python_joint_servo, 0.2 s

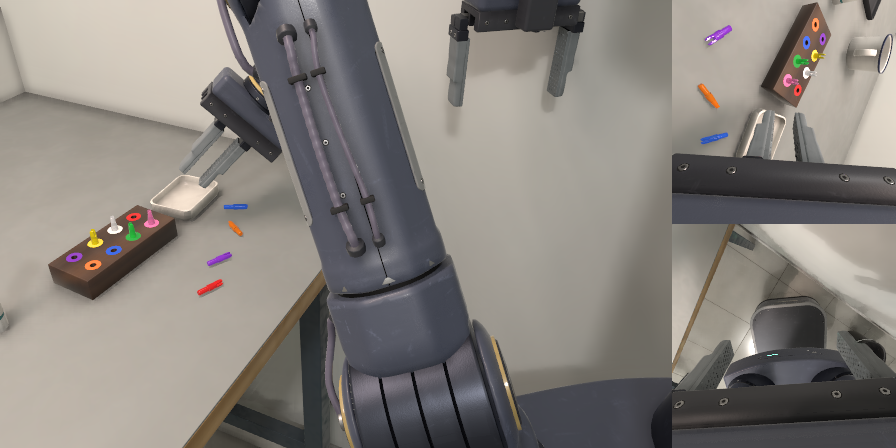R joints -34 24 15 80 -19 92 50, 377 5 199, 0 0 -100, 0 -100 0, 110. L joints -12 29 -6 94 -63 82 24, 481 353 82, -1 72 -70, 13 69 71, 20. Torso joints 347. Camera -231 340 474, 80 -18 -57, -22 -97 0
right.servo_j([-0.590, 0.423, 0.257, 1.398, -0.335, 1.602, 0.874])
right.gripper.move(0.110)
left.servo_j([-0.206, 0.499, -0.100, 1.639, -1.105, 1.426, 0.424])
left.gripper.move(0.020)
torso.move(0.347)

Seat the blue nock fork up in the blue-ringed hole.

left.servo_j([-0.222, 0.487, -0.117, 1.619, -1.043, 1.386, 0.742])
